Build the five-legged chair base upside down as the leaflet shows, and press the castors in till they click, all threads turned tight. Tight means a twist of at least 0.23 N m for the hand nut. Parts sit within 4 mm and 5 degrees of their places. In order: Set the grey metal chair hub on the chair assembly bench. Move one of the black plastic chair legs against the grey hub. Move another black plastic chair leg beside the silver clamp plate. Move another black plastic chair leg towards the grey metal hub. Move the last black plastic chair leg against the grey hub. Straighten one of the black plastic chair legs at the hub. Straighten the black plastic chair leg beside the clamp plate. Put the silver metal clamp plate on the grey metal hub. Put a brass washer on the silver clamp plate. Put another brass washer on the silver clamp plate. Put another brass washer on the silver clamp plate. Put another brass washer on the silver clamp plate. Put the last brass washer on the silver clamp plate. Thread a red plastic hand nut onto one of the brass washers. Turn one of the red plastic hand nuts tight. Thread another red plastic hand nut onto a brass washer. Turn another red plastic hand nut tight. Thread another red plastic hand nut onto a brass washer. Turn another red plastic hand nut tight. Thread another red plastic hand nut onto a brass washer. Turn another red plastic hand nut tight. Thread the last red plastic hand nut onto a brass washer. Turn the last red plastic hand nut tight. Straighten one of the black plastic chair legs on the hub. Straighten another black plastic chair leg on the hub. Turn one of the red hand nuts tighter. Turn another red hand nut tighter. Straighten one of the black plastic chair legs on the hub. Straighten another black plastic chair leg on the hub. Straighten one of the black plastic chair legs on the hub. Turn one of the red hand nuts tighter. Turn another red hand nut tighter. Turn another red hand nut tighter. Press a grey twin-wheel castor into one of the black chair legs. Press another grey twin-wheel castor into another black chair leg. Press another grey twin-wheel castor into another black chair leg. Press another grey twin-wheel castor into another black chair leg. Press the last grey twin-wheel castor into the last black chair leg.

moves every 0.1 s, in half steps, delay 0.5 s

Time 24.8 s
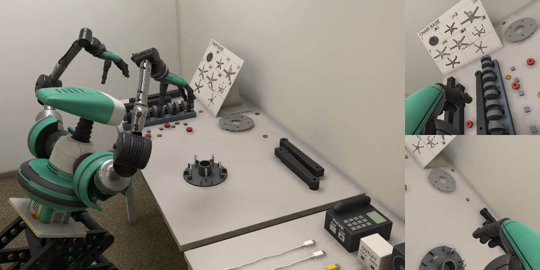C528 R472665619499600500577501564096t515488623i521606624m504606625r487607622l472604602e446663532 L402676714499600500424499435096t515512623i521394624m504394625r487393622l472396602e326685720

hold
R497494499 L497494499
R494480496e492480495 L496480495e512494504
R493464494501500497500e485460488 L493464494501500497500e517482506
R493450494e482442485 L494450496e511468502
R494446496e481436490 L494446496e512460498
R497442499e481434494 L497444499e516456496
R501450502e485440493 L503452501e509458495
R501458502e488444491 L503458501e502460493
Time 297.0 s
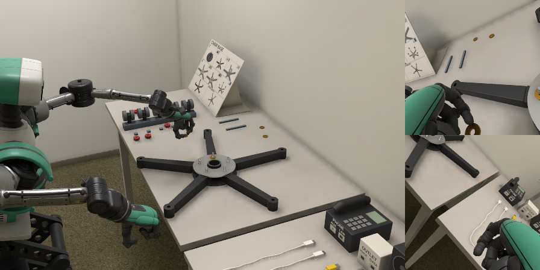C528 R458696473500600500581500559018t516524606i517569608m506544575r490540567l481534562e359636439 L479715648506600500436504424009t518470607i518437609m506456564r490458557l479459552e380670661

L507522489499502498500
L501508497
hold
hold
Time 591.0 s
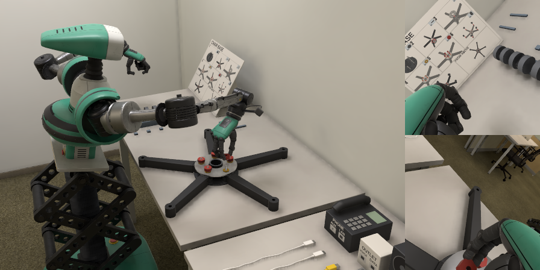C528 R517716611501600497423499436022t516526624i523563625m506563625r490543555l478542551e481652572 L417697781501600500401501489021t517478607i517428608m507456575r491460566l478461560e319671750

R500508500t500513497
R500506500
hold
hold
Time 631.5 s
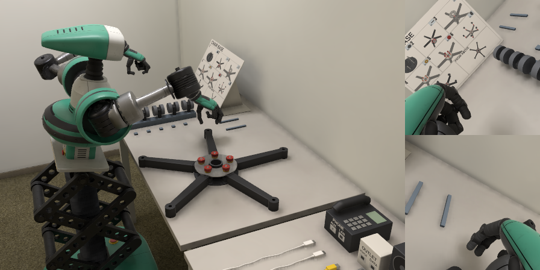C528 R504722698501600501600499504052t515513624i523580625m507580625r490540566l479539560e481645616 L417697781501600500401501489021t517478607i517428608m507456575r491460566l478461560e319672750

R502500499
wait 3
R495518498
R492538496498500501500e508530505
R494548496e513542500
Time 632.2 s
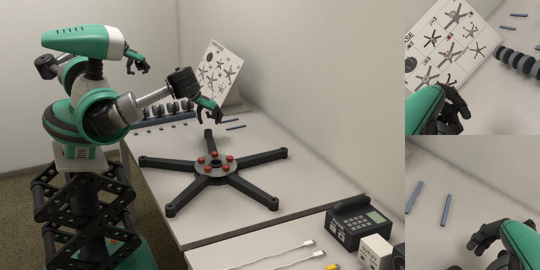C528 R504722698500600501600500504052t515513624i523580625m507580625r490540566l479539560e481645616 L417697781500600500401501489021t517478607i517428608m507456575r491460566l478461560e319672749

R497546497
R497542499
R498538501
R500522500
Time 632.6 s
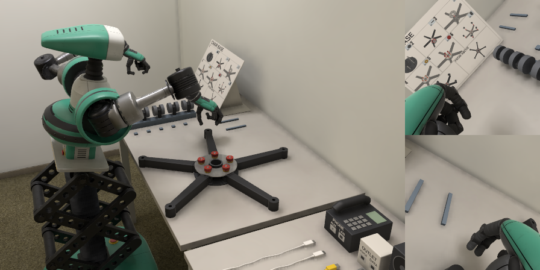C528 R504725698500600500600500505052t515513624i523580625m507580625r490540566l479539560e481645616 L417697781501600500401501489021t517478607i517428608m507456575r491460566l478461560e319671749

hold
hold
hold
hold
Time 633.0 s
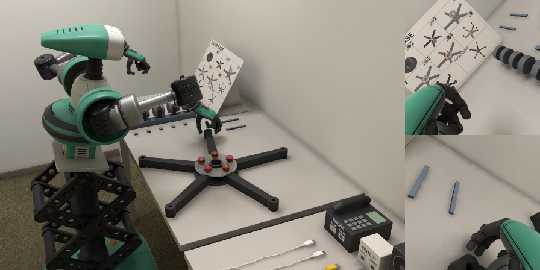C528 R503733697500600499600500505052t515513624i523580625m507580625r490540566l479539560e483653617 L417697781500600500401501489021t517478607i517428608m507456575r491460566l478461560e318671749

Rt500507500i500494500m500495500
Rt500512500i500489500m500489500
Rt500512500i500488500m500488500
Rt500510500m500490500
Rt500501500i500500499m500501500
Rt501505499i500499499m499501499r500501498l500501498
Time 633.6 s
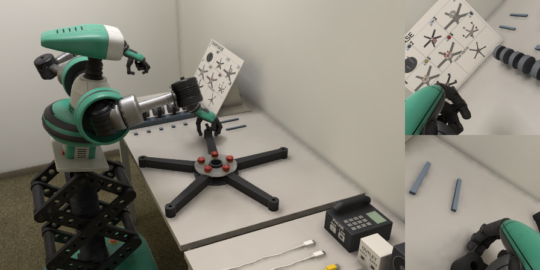C528 R503736697500600500600500505052t515514624i523580625m507580625r490540566l479539560e483654618 L417697781501600500401501489021t517478607i517428608m507456575r491460566l478461560e318671749

Rt501509497i499497499m499498498r500500497l501500497
Rr500500497l501501497
Rt501511498i499492499m500494499r500500497l501501497
Rr500500497
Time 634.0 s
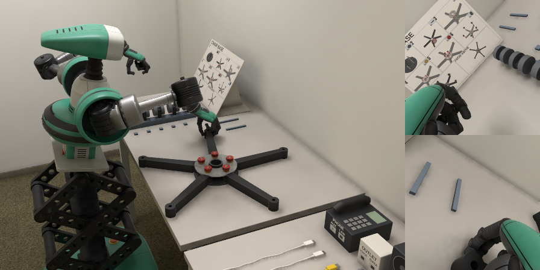C528 R503736697500600500600500505032t515523625i524570625m507569625r490540566l479539560e483654618 L417697781501600500401501489021t517478607i517428608m507456575r491460566l478461560e318671749

Rr500500497l500500498
Rr500500497l500500498
Rl500500498
Rr500501498l500501498
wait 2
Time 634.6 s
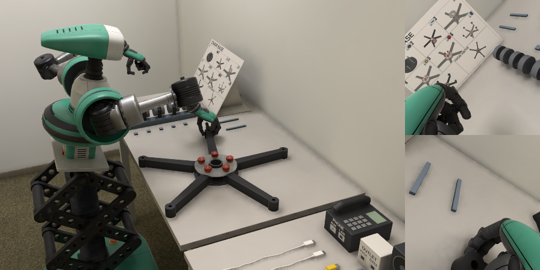C528 R503736697500600500600500505029t515525624i523569625m506568625r490540561l479540555e483654618 L417697781501600500401501489021t517478607i517428608m507456575r491460566l478461560e318671749

R504500499r499501499l500501499
R506500500
R511500500
R511500500t500512497r500501499l500500499
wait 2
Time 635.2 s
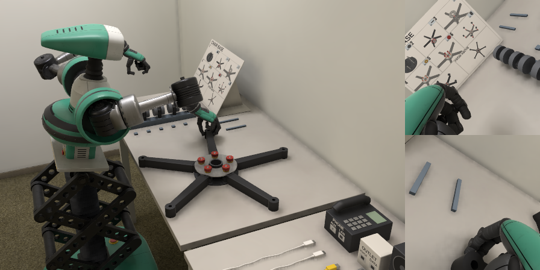C528 R503736697500600500600500505029t515525624i523569625m506568625r490541558l479541552e483654618 L417697781500600500401501489021t517478607i517428608m507456575r491460566l478461560e318671749

hold
R502500499
hold
R503500501
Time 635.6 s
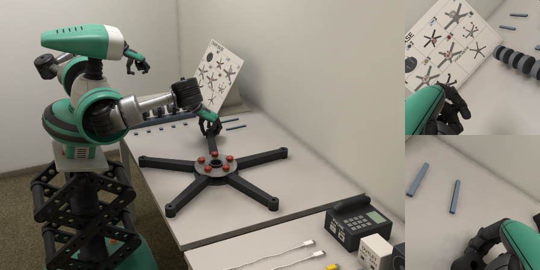C528 R505736697500600500600500505029t515524624i523568625m506567625r490542556l478542551e483655618 L417697781501600500401501489021t517478607i517428608m507456575r491460566l478461560e318671749

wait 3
Rt500506499i500497499m500498499
Rt501500500i500499500m500499500
Rt500499500i500501500m500501500
Rt500499500i500502500m500502500
Rt500498500i500503500m500503500
Rt500498500i500503500m500503500
Rt500492500i500508500m500509500r500500503l500499503
Rt500492500i500508500m500509500r500499504
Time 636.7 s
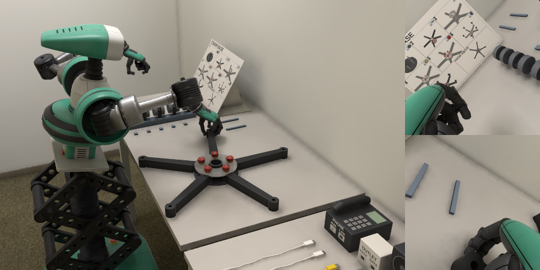C528 R505736697500600500600500504030t515524624i523569625m506568625r490542556l478542551e483655618 L417697781501600500401501489021t517478607i517428608m507456575r491460566l478461560e319671749

Ri500506500m500507500r500497504l501498506
Rr500499505l501499503
Ri500501500r500499505l500500503
Rr500500504l500500502
hold
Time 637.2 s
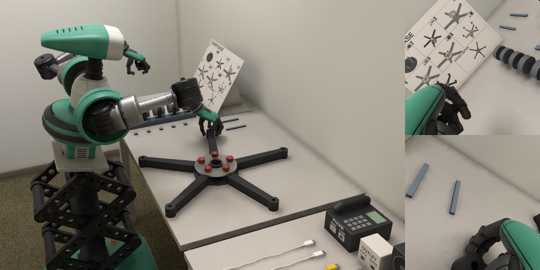C528 R505736697500600500600500505044t515517624i524576625m506575625r490542558l478541552e483655618 L417697781500600500401501489021t517478607i517428608m507456575r491460566l478461560e318671749

Rr500500501l501500501
Rr500500501l501500501
hold
R499490498
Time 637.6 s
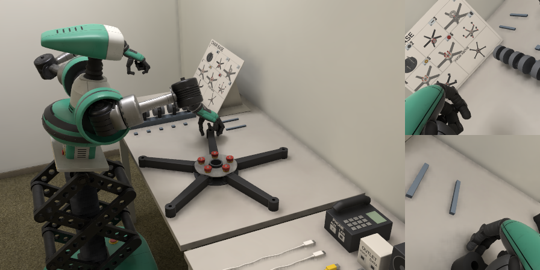C528 R505736697500600500600500505052t515513624i524580625m506580625r490540564l478540557e483655618 L417697781501600500401501489021t517478607i517428608m507456575r491460566l478461560e318671749

R499474498l500499501
R500460500
R500450500e495472493
R501450497
R502456499
R500470500
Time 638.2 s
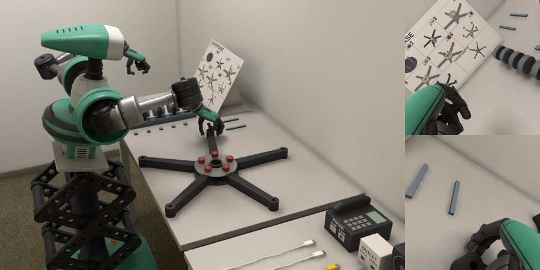C528 R505736697500600500600500505052t515513624i524580625m506580625r490540566l479540559e483655617 L417697781500600500401501489021t517478607i517428608m507456575r491460566l478461560e318671749

hold
hold
hold
B503501500
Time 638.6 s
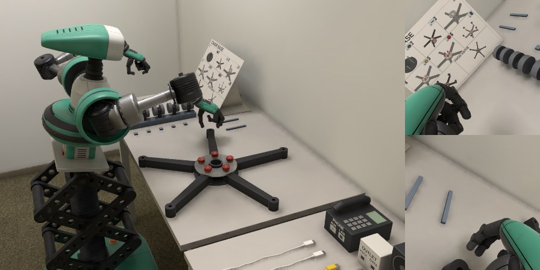C528 R505725697500600500600500505052t515513624i524580625m506580625r490540566l479539560e483650615 L417697781501600500401501489021t517478607i517428608m507456575r491460566l478461560e319671750

B510505500
B519511500
B526515500
B530518500
B530518500
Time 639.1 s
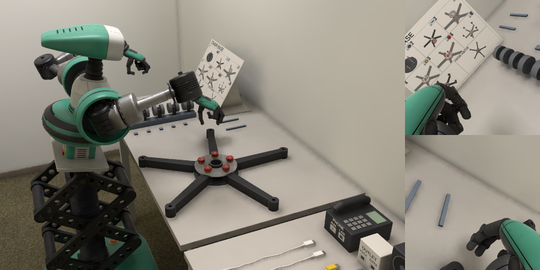C528 R505723697500600500600500504052t515513624i524580625m506580625r490540566l479539560e483648615 L417697781501600500401501489021t517478607i517428608m507456575r491460566l478461560e319671749

B526515500
B519510500
B510505500
hold
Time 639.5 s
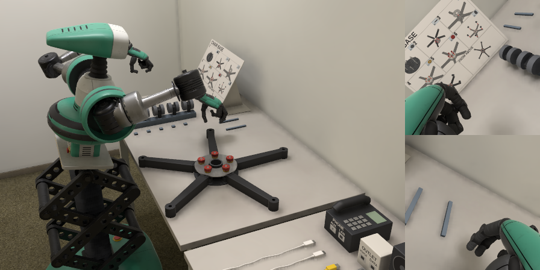C528 R509722702500600500600500505052t515513624i524580625m506580625r490540566l479539560e488648621 L420696785501600501401501489021t517478607i517428608m507456575r491460566l478461560e324671756

hold
hold
hold
hold
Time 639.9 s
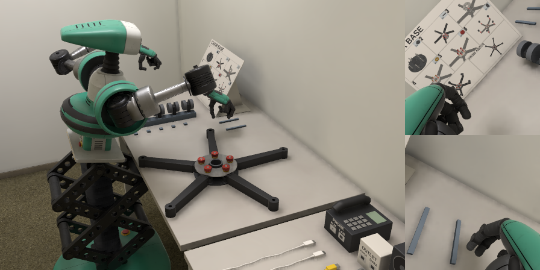C528 R518723713500600499600500505052t515513624i524580625m506580625r490540566l479539560e495648631 L430697797500600500401500489021t517478607i517428608m507456575r491460566l478461560e331671765

hold
hold
R507474491500506500500
R521454477500512500500
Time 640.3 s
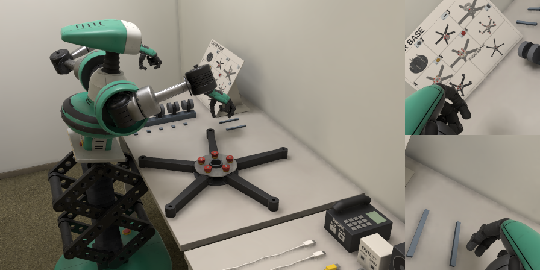C528 R518722714500600500600500505052t515513624i524580625m506580625r490540566l479539560e496648631 L430697798501600501401501489021t517478607i517428608m507456575r491460566l478461560e332671766

R545456454500524500500
R562474432500538500500e503488467
R575488421500544500500e503494469
R578496418500546500500e505502468
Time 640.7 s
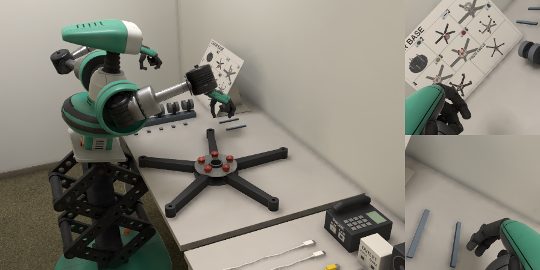C528 R519723714500600500600500505052t515513624i524580625m506580625r490540566l479539560e496648631 L430697798500600500401501489021t517478607i517428608m507456575r491460566l478461560e332671766

R578500418500548500500e506510470
R578500418498548501500e504508477
R578500418498546501500
R578502418498546501500
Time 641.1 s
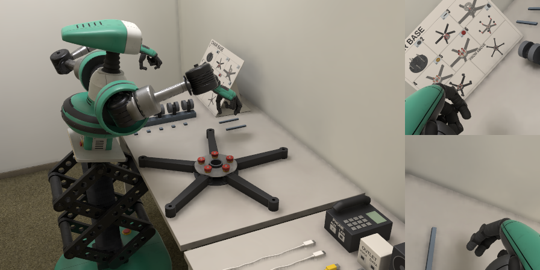C528 R525715707500600500600500492052t515513624i524580625m506580625r490540566l479539560e496645625 L430697798501600500401501489021t517478607i517428608m507456575r491460566l478461560e332671766

R578500416499548498500
R578500416499548498500e503512497
R578502416500546500500
R577502420498546501500
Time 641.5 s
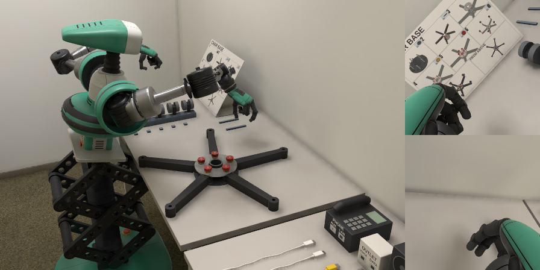C528 R541714690500600501591500458052t515513624i524580625m506580625r490540566l479539560e497646619 L430697798501600500401501489021t517478607i517428608m507456575r491460566l478461560e332671766

R574512422497544499500
R566522431499540498500
R546534451499528498500
R525540474499516498500
